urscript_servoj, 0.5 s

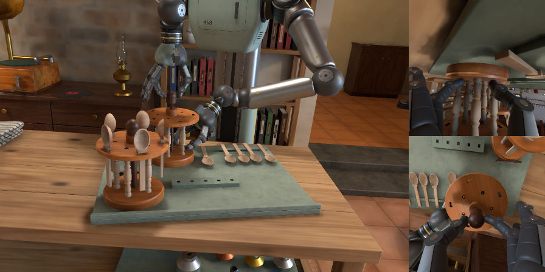R joints 111 4 -115 84 -68 23 -143, 544 16 224, -1 1 -100, 69 -73 -1, 26, tips 0 -24 145, 23 78 145, 0 20 146, -23 78 145. L joints 38 39 -99 116 41 -55 -47, 494 36 50, 77 -28 -58, 35 94 1, 44, tips 0 31 145, 23 -99 132, 0 -30 147, -23 -103 129. Torso joints 825. Base. Camera 1376 484 451, -86 -36 -35, -41 91 6
servoj([1.9334, 0.0647, -1.9999, 1.4699, -1.1920, 0.4050, -2.4938]) # right
rq_move(202) # right
set_thumb([0.000, -0.024, 0.145]) # right
set_index([0.023, 0.078, 0.145]) # right
set_middle([0.000, 0.020, 0.146]) # right
set_ring([-0.023, 0.078, 0.145]) # right
servoj([0.6620, 0.6777, -1.7226, 2.0285, 0.7073, -0.9613, -0.8197]) # left
rq_move(166) # left
set_thumb([0.000, 0.031, 0.145]) # left
set_index([0.023, -0.099, 0.132]) # left
set_middle([0.000, -0.030, 0.147]) # left
set_ring([-0.023, -0.103, 0.129]) # left
set_torso([0.825])
set_base([0.000, 0.000, 0.0000])

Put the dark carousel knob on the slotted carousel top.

servoj([1.9140, 0.0626, -2.0097, 1.4668, -1.1790, 0.3887, -2.4931]) # right
rq_move(234) # right
set_thumb([0.000, -0.013, 0.142]) # right
set_middle([0.000, 0.006, 0.140]) # right
servoj([0.6608, 0.6782, -1.7202, 2.0240, 0.6933, -0.9602, -0.8087]) # left
rq_move(160) # left
set_thumb([0.000, 0.032, 0.145]) # left
set_index([0.023, -0.103, 0.129]) # left
set_middle([0.000, -0.032, 0.147]) # left
set_base([0.000, 0.000, 0.0001])
